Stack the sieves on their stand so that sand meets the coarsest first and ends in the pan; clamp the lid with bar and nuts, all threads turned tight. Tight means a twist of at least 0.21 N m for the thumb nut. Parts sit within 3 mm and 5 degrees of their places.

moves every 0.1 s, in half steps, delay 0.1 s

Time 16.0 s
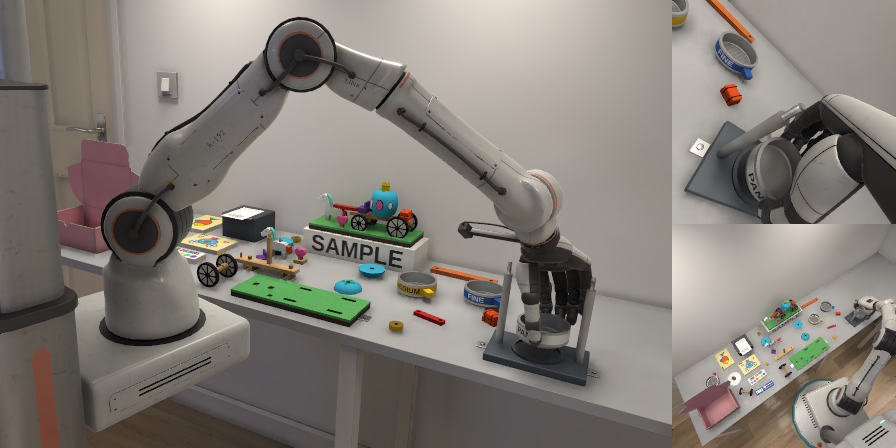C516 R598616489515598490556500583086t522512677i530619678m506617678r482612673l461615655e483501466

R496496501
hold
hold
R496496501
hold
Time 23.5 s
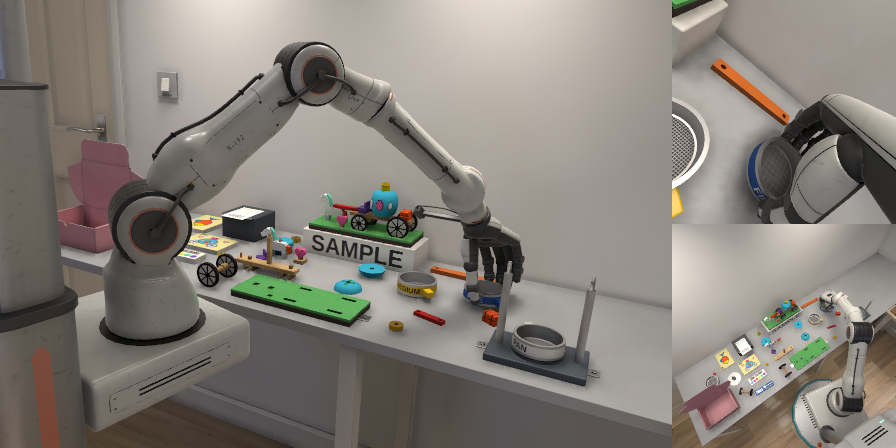C516 R588628556514599490559500581086t521512677i530620678m506618678r483613673l461615655e484508495

hold
hold
R498500499
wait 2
R500486498
R499468496
R500440492
R500420485
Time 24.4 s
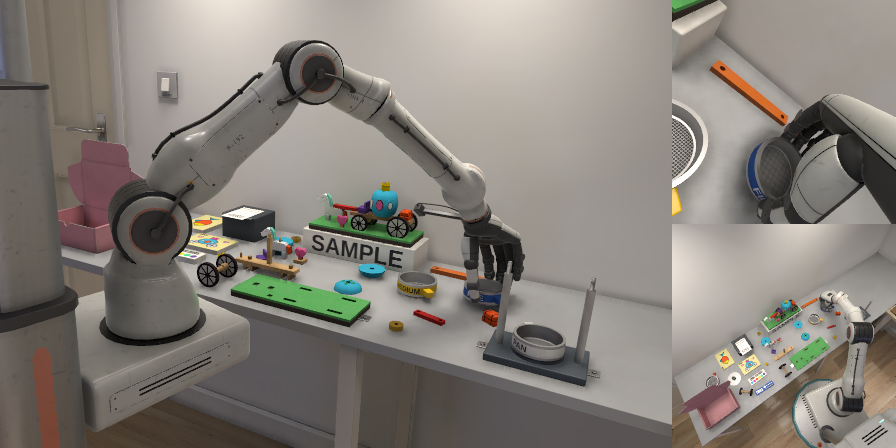C516 R588624555514599490558500581086t521512677i530620678m506618678r483613673l461615655e482505494

R502410475
R503412462
R504420450
R507428436
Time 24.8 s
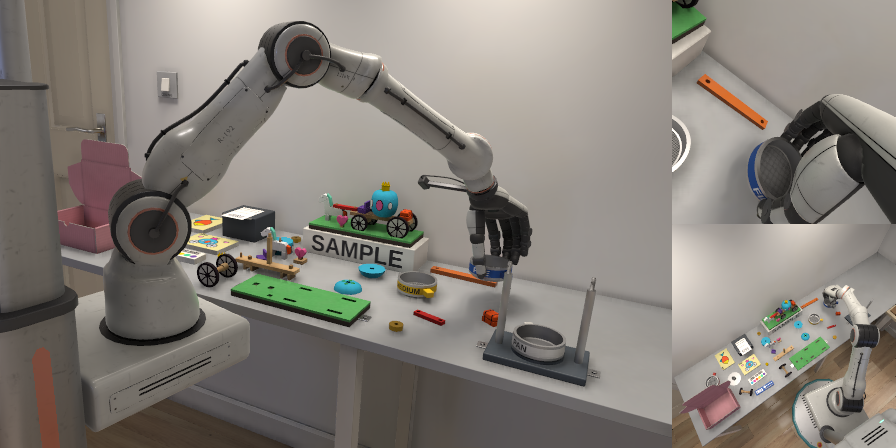C516 R589606549514598490558500581086t521512677i530620678m506618678r483613673l461615655e476498488

R507436424500498500500
R509440415
R510442411
R512444408499500502500
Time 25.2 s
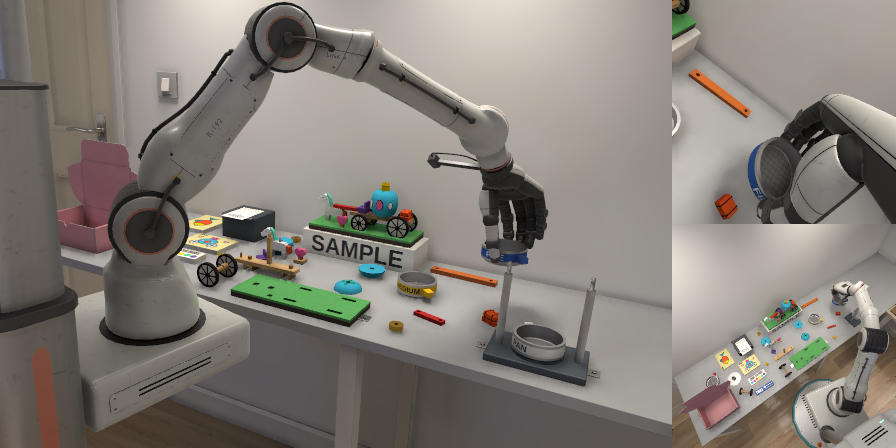C516 R591592532515598491558499582086t521512677i530620678m506618678r482613673l461615655e472493480

R511444406
R511444404498498500500
R508452411
R509460415
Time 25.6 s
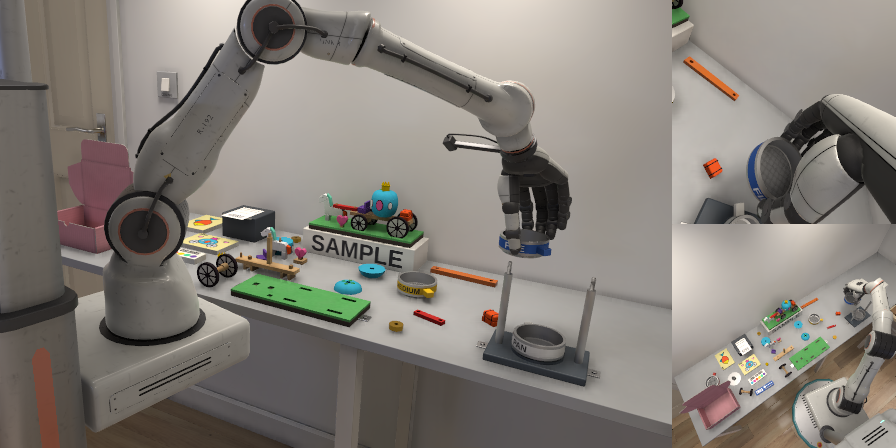C516 R594581513515598491557499582086t521512677i530620678m506618678r482613673l461615655e470491473

R508476426
R506492433
R505512445
R505526455
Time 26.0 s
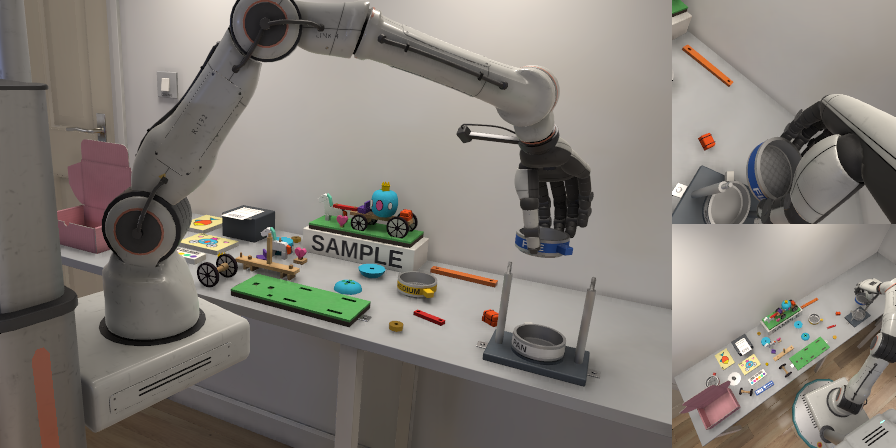C516 R596577497515598491556499583086t521512677i530620678m506618678r482613673l461615655e470491469

R504544466498498500500
R502560475
R498582486
R498592492
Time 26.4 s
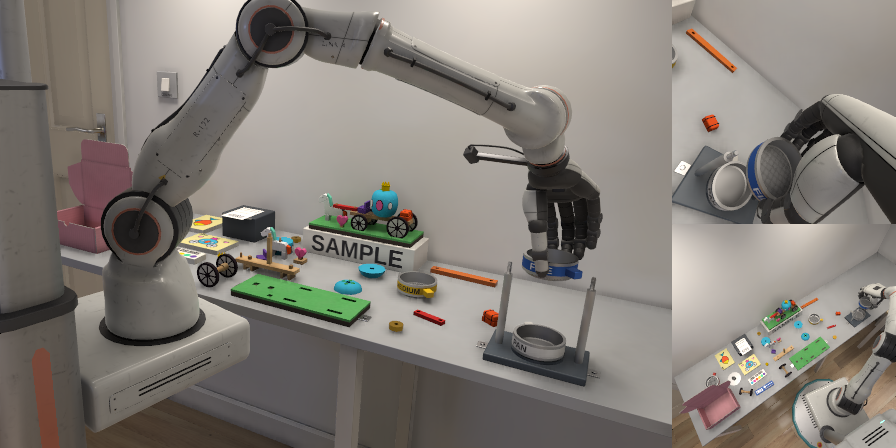C516 R597588491514599490556500583086t521512677i530620678m506618678r482613673l461615655e474494467

R499594496
R500586498
R496564501
R496542501
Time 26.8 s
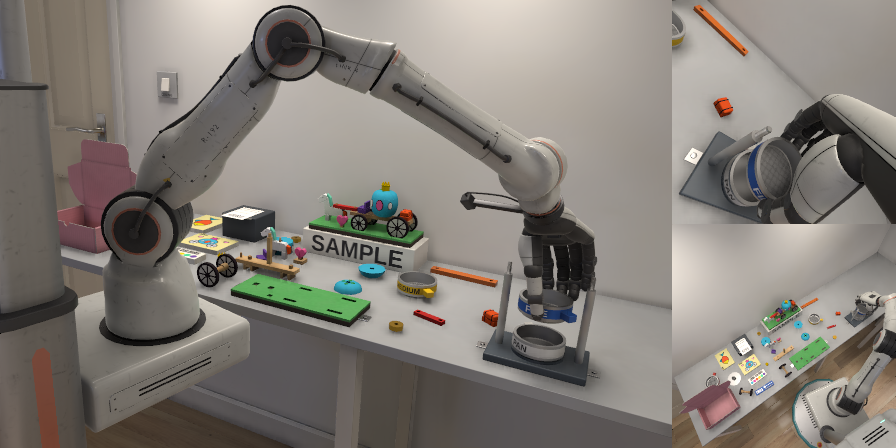C516 R597609490514599490556501583086t521512677i530620678m506618678r482613673l461615655e480499467

R498514500
Rt502519499i499487499m500494500
hold
hold
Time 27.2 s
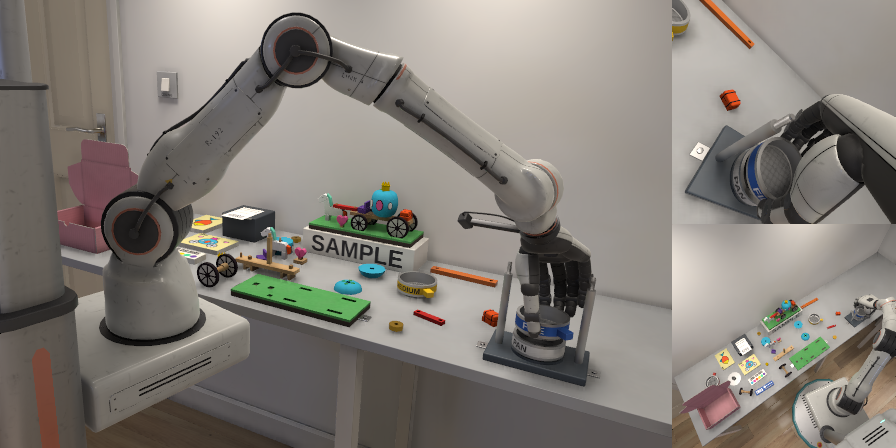C516 R597612490514598490556500583086t522512677i530620678m506618678r482613673l461615655e481499467

hold
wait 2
R496496501
hold
hold
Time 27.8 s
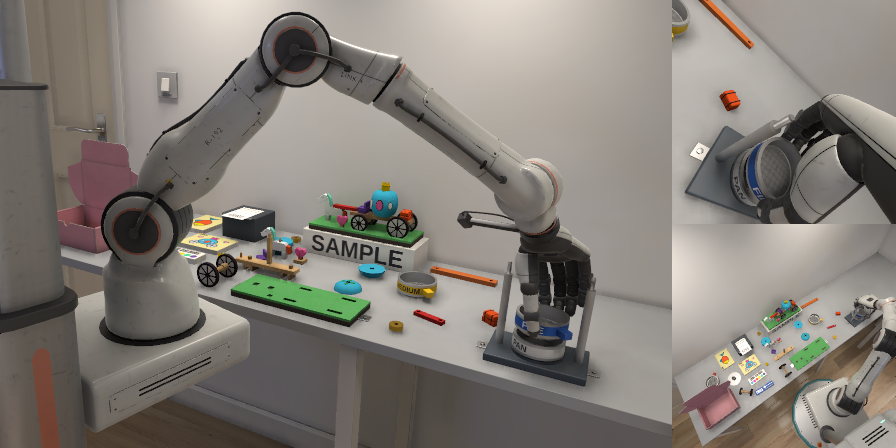C516 R597612490514598490556500583086t522512677i530619678m506618678r482613673l461615655e481499467

hold
R498500500
R498504500
R500506500
R498508500
R498506500501500498500
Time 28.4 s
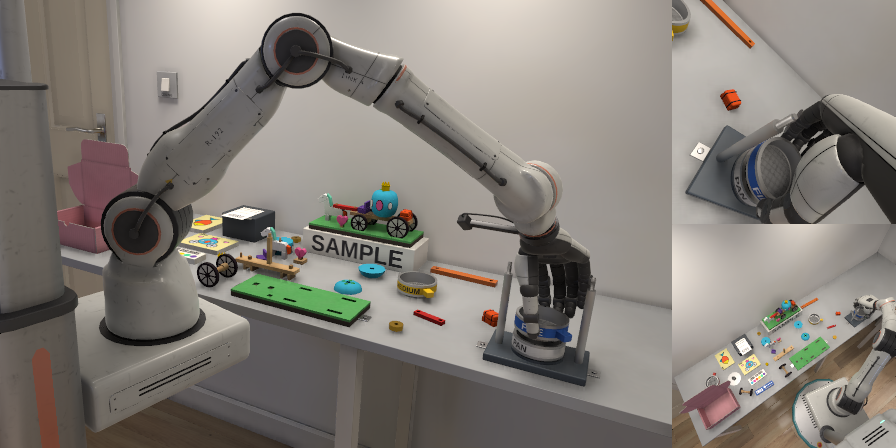C516 R597614490514598490556500583086t522512677i530619678m506618678r482613673l461615655e482500467

R498506500t500519499
R498506499
R498508499
R498506500
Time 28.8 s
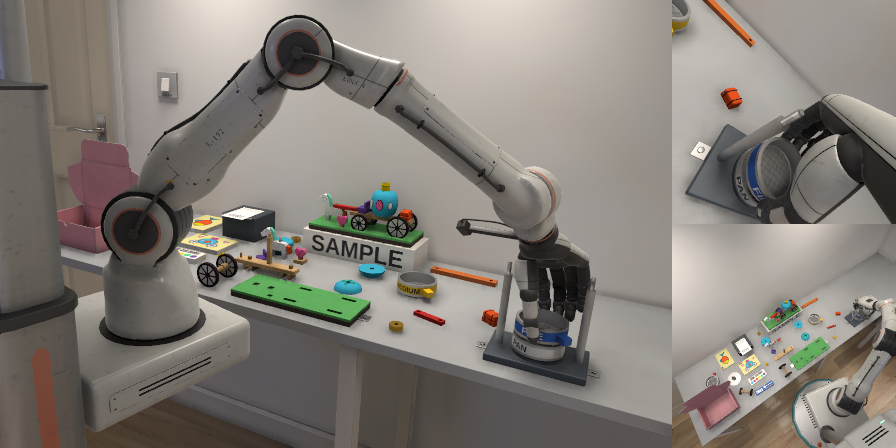C516 R597616490515598491556499583086t522512677i530619678m506618678r482613673l461615655e482500467

R498502500
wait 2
Rt500510500i500494500m500497500
R498496500500500500500t501500500i500499500m500499500
Rt500499500i500501500m500501500r500501500l500501500
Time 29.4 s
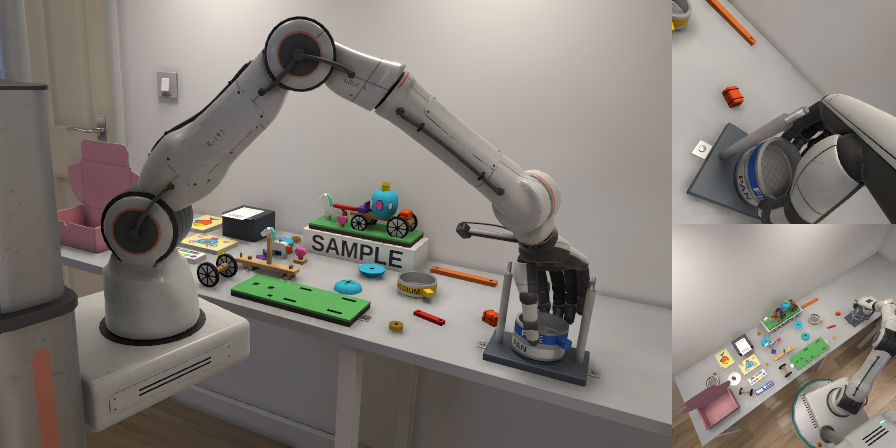C516 R597616490515598490556500583087t522511677i530620678m505619679r482613673l461615655e483501467

R498494500t500499500i500502500m500502500r500502500l500502500
R496482501t500499500i500502500m500503500r500503500l500503500
R496468501t500498500i500503500m500503500r500504500l500504500
R496446501t500492500i500508500m500510500r500513500l500511499
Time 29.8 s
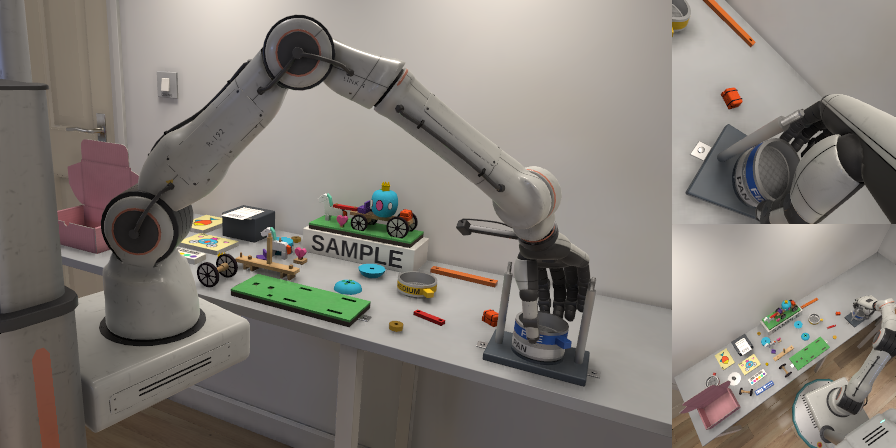C516 R597613490515598490556499583092t522509677i530622678m505621679r482616673l461619655e481499467

R495426503t500488500i500513500m500514500r500520500l500517496
R490416511500498500500t499491500i500510500
R486418516
R483426523498496500500l500503499
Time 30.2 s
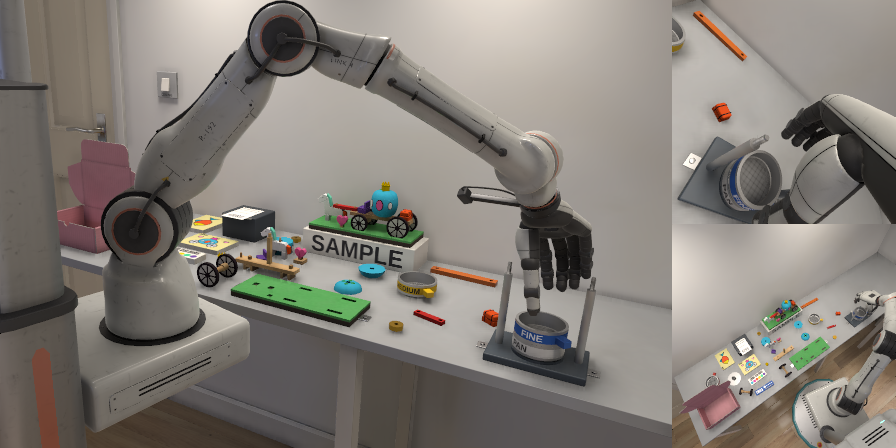C516 R595597492516598491555499583115t521498677i530634678m505635679r482636673l461635651e475494467

R480432528500496500500
R476442535500494502500l500501500
R473448538500494502500l500499500
R469460547500494502500l501500500
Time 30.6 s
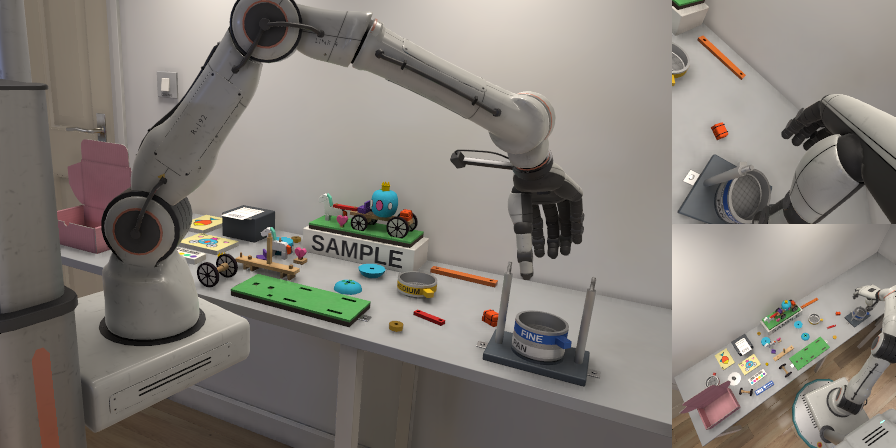C516 R591584499516598491552500586116t521498677i530634678m505635679r482636673l460636651e469490469

R464468553500492500500
R461476557500490500500l500499501
R458484560500490500500l499500500
R453494568500490502500
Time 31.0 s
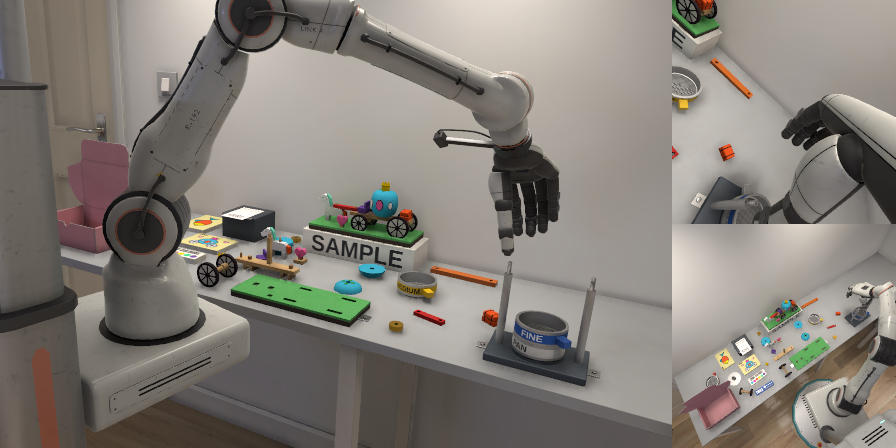C516 R583579512516598492546500589116t521498677i530634678m505635679r482636673l461636652e462487472

R450502572500488502500l500501499
R446508580500486502500
R443514585500486500500l501500500
R444518587502488500500l501498501
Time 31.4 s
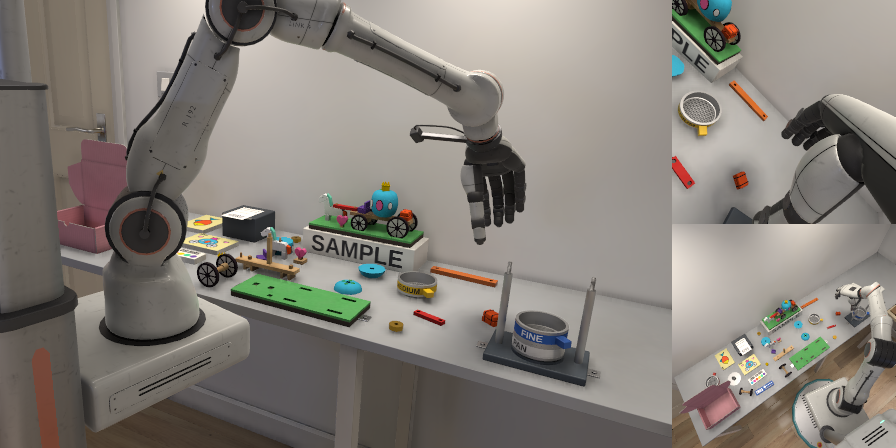C516 R572581529517598493537501593116t521498677i530634678m505635679r482636673l461637651e458485476

R443520585502486501500
R445522582502486501500l500500501
R447526577502488500500
R452534572502488500500l499502499
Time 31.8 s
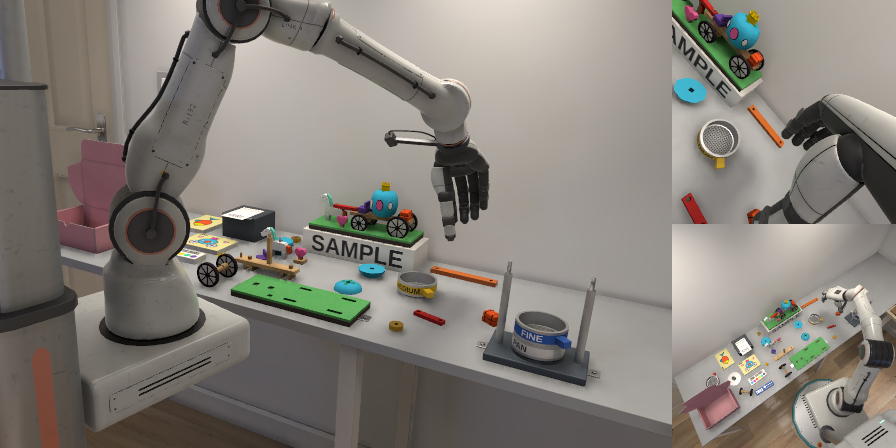C516 R560586547517598494528500596116t521498677i530634678m505635679r482636673l461636651e455485480

R457542565502490501500
R464550554502492501500
R470558543500492500500
R475566533502494500500
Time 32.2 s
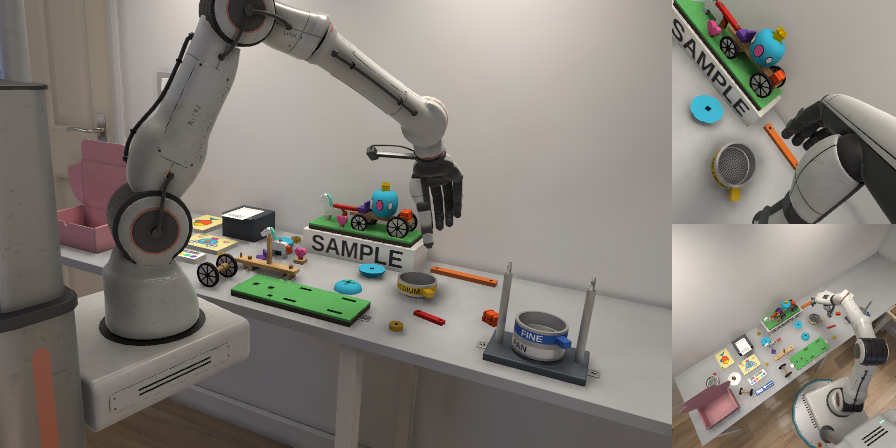C516 R552597560517598495522501598116t521498677i530634678m505635679r482636673l461633653e457487485

R480576528502496501500
R486580518502496500500
R492576510
R497558503
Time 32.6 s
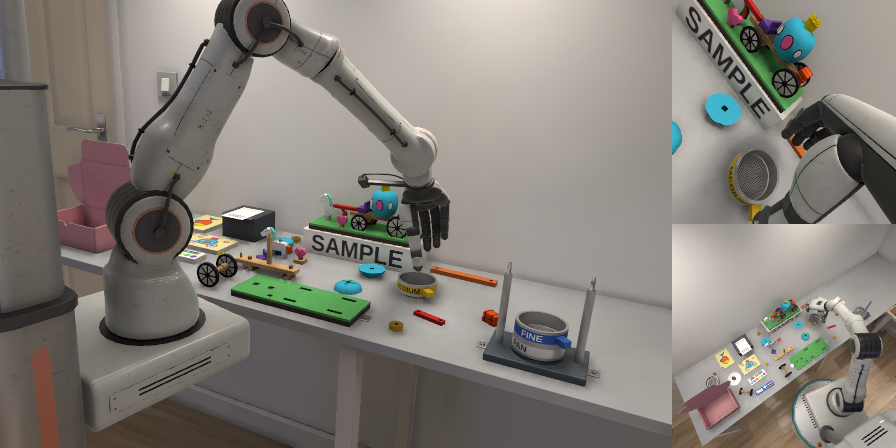C516 R549614565517598496519501598116t521498677i530634678m505635679r482636673l461633653e463491490

R498540499
R500518498
hold
hold
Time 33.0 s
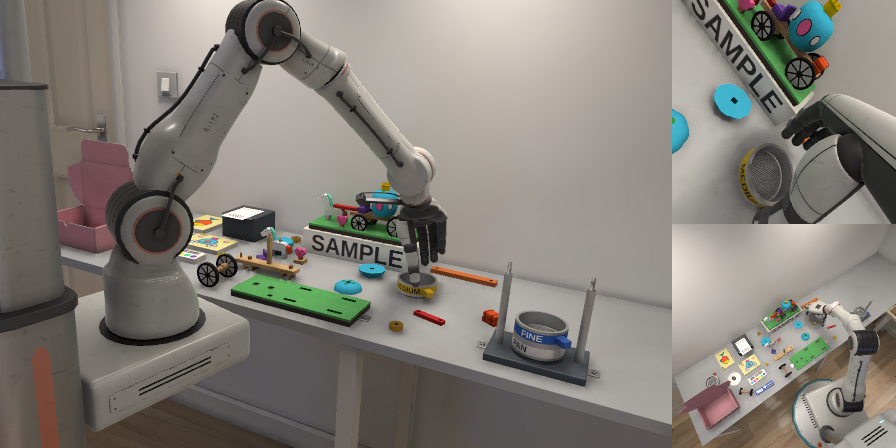C516 R549620565517598497519500598116t521498677i530634678m505635679r482636673l461633653e465492492

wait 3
R500498498
hold
hold
R500514500t500504500i500495500m500495500r500495500l500493502
R502530500t500510500i500490500m500490500r500490500l500487502
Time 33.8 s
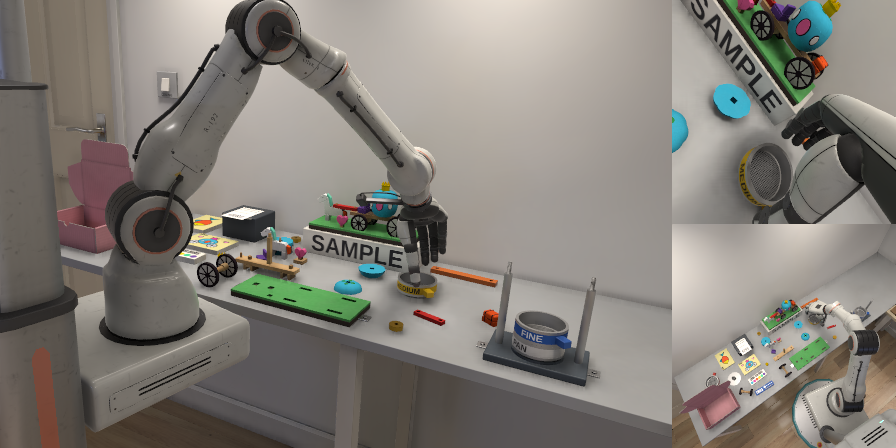C516 R549621565517598497519500598114t521499677i530634678m505634679r482635673l461631654e466493492

R500536500500500502500t500511500i500489500m500489500r500489500l499491502
R500530500t500510500i500489500m500489500r500489500l499499499
R500516498t500510500i500491500m500490500r500490500l499500499
R498504499t500508500i500496500m500495500r500495500
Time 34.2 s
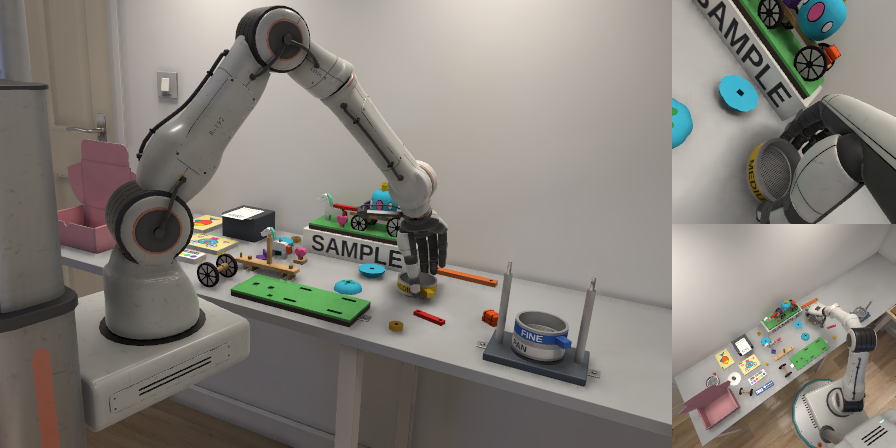C516 R550627565516599497519500598089t521511677i530621678m505620679r482621673l461622655e469495494

Rt500499500i500500499m500500499r500495500l500497500
Rt501505500i500497500m500499499
Rt501513500i500492500m500496499
Rt501519499i500490500m500495499
Rt501517499
Rt501518499i499488500m500493500r500498500l500497500
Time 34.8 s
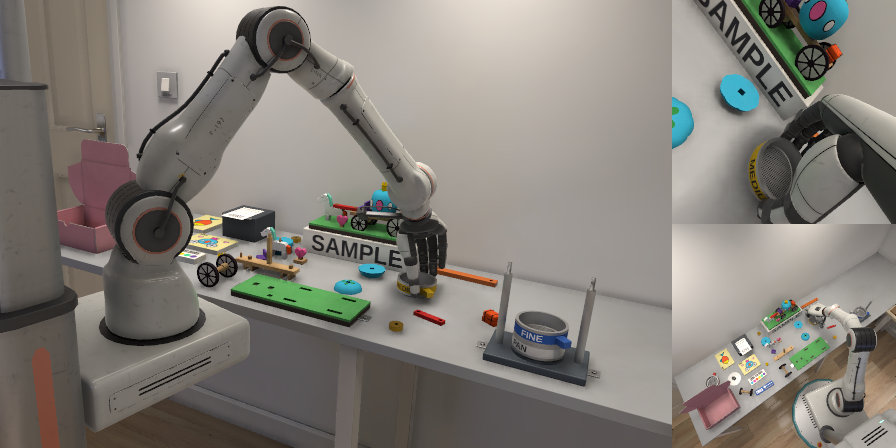C516 R550627565516599497519500598086t521513677i530621678m505620678r483616673l461619655e469495494

R500496498t501518499i499487500r500497500
R500484498
R500464498m501493499
R503438495
R505418488500502500500
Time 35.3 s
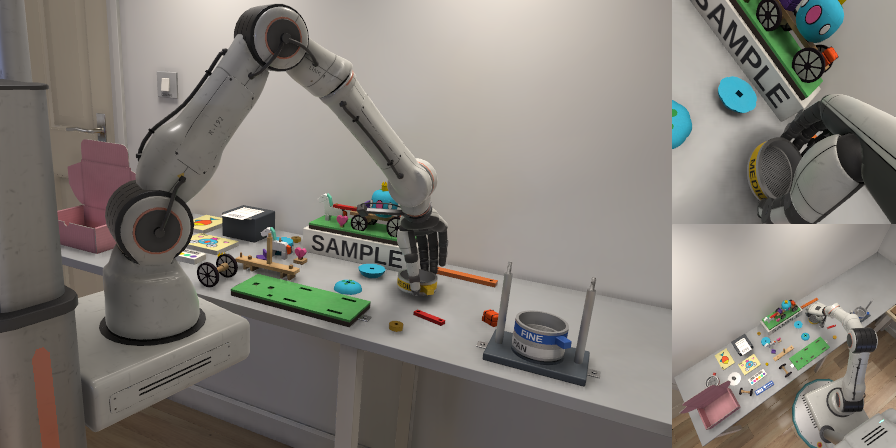C516 R550623565516599497519500598086t521513677i530620678m505619678r483613673l461616655e466493492

R509410479500504500500
R515412471500504500500
R522420464498506500500
R527428454498508500500
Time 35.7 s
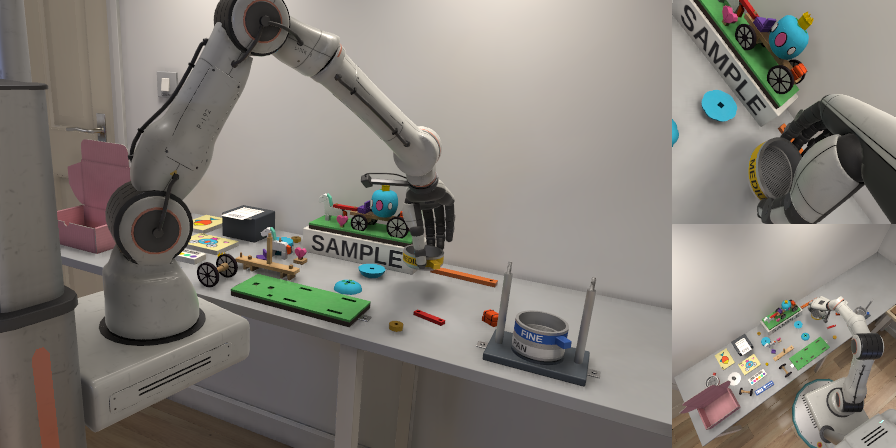C516 R553604560517599497522499598086t521513677i530620678m506619678r483613673l461616655e459488486

R533436444500508500500
R539440432500510500500
R545450425498512500500
R550456419498512500500
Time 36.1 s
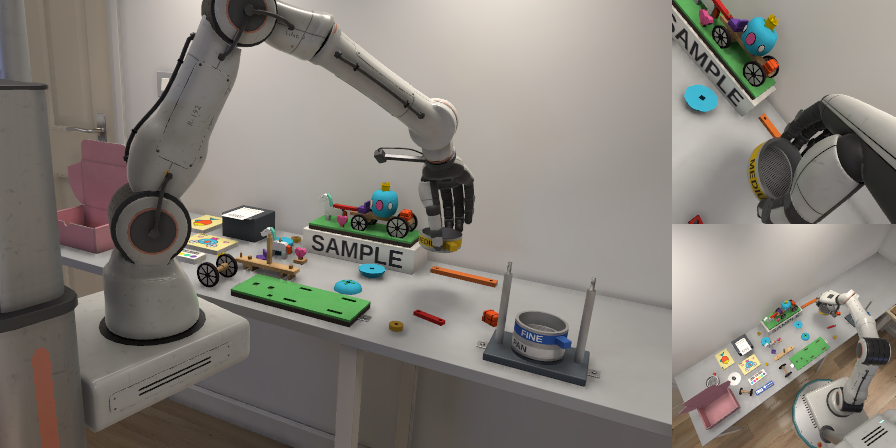C516 R560591547517599496528499596086t521513677i530620678m506619678r483613673l461616655e457486480

R552460412500512500500
R553462410500514500500
R553462410498514500500
R554464412498514500500
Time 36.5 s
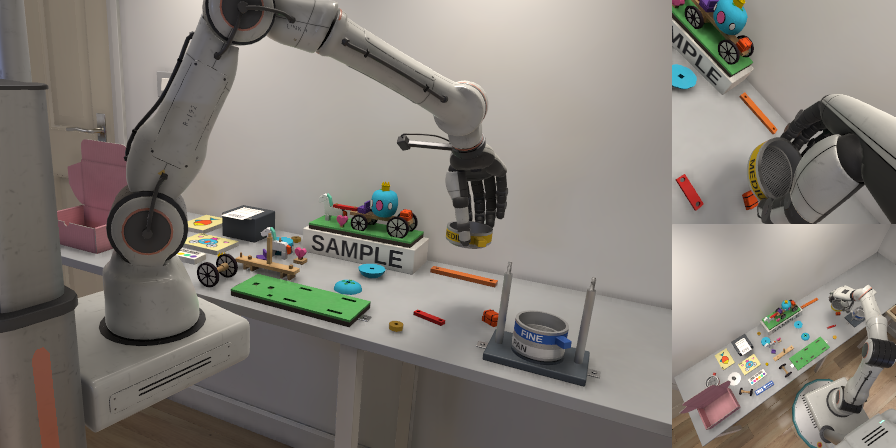C516 R572583529516599495537499593086t521513677i530620678m506619678r483613673l461616655e459486475

R554462412498514499500
R554462412498514499500
R551468415500514500500
R548476420500514500500
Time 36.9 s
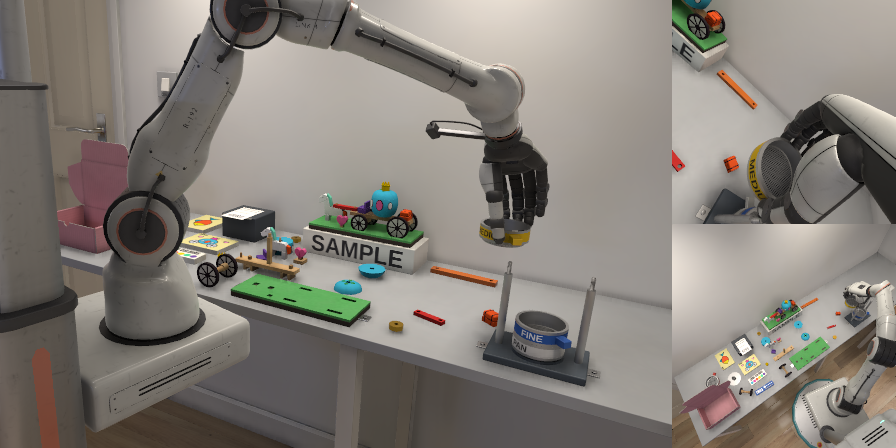C516 R584575510515599493547499588086t521513677i530620678m506619678r483613673l461616655e464488471

R542490429498512499500
R535506442498510499500
R529530451498508499500
R522548464
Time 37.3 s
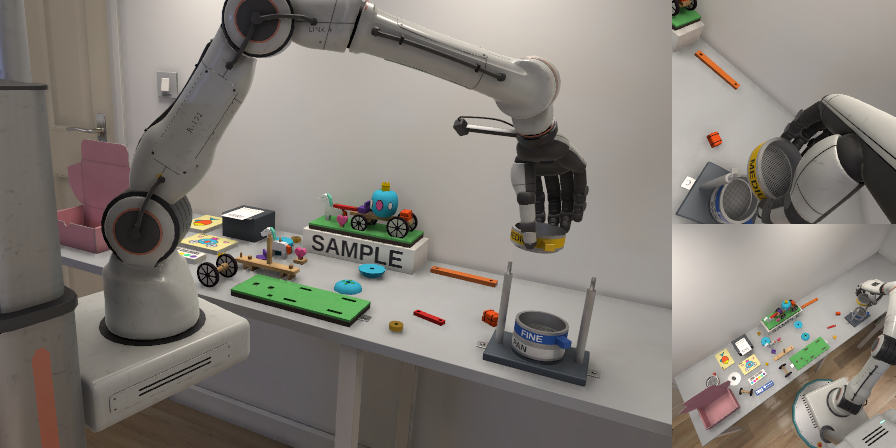C516 R593575495514599491554500584086t521513677i530620678m506619678r483613673l461616655e469491468

R513568476500502498500
R507580488500502498500
R503590495
R500590498
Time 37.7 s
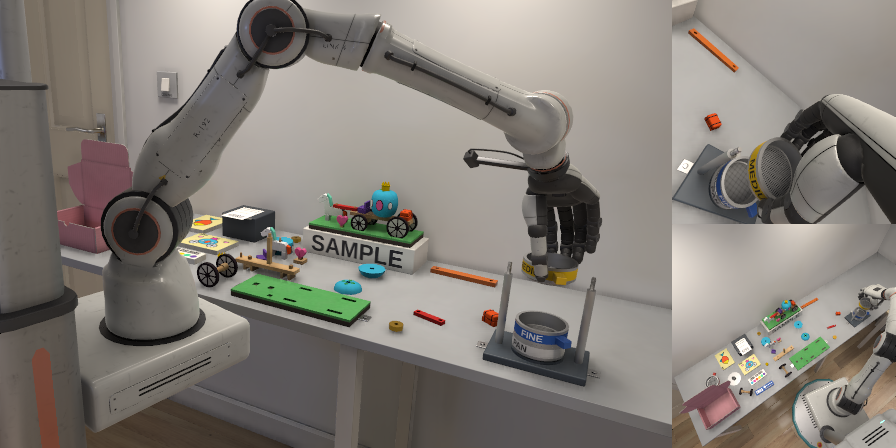C516 R597591490514599491556500583086t521513677i530620678m506619678r483613673l461616655e475495467

R496570499
R496544501
R496516501
R496504501
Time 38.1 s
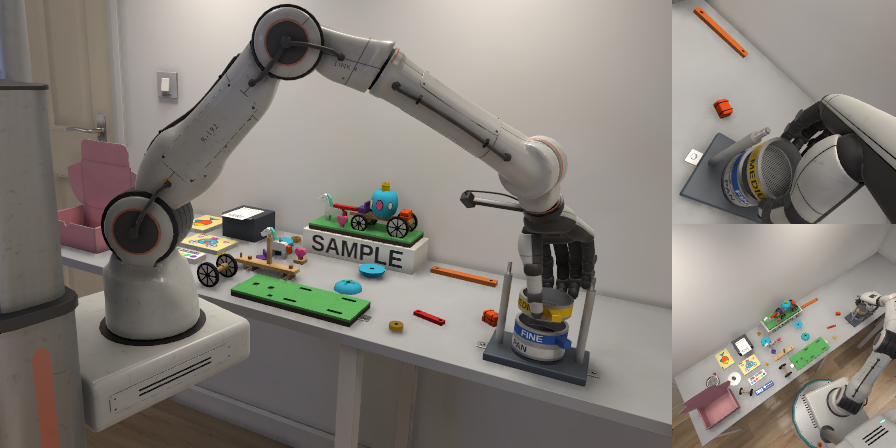C516 R596605490514599491556500583086t521513677i530620678m506619678r483613673l461616655e479497467

hold
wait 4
R496496501
hold
hold
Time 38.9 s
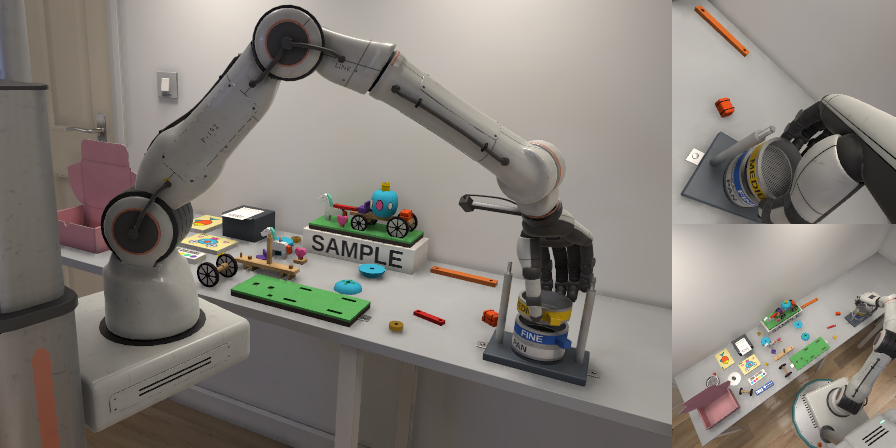C516 R596605490514599491556500583086t521513677i530620678m506619678r483613673l461616655e478497467

hold
R498500500
R498504500
R500508500
R500508500
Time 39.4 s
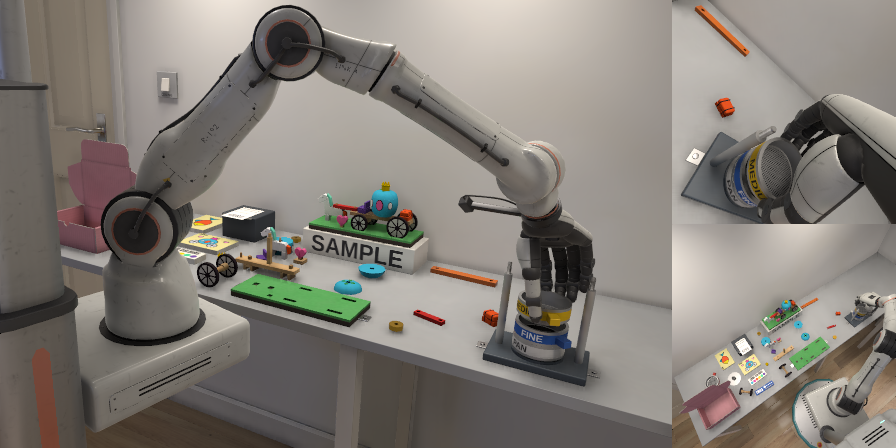C516 R596606490514599491556500583086t521513677i530620678m506619678r483613673l461616655e479498467

R498506500
R498506500
R498506500
R498508500
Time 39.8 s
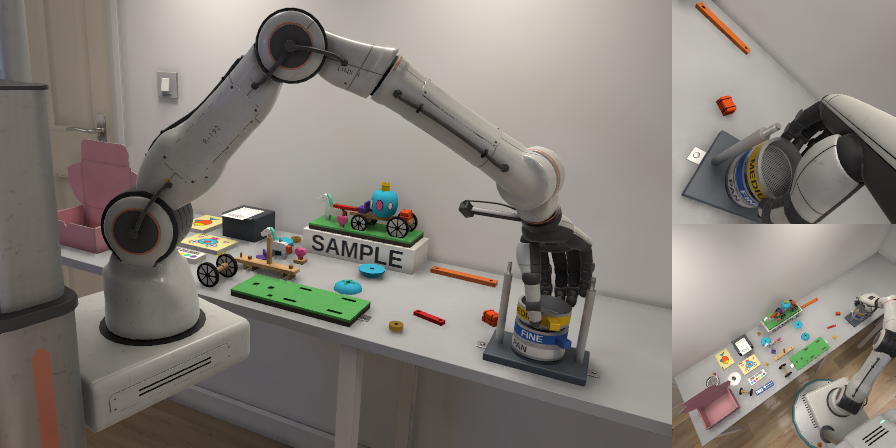C516 R597608490514599491556500583086t521513677i530620678m506619678r483613673l461616655e480498467

R498506499
R496504499
hold
hold
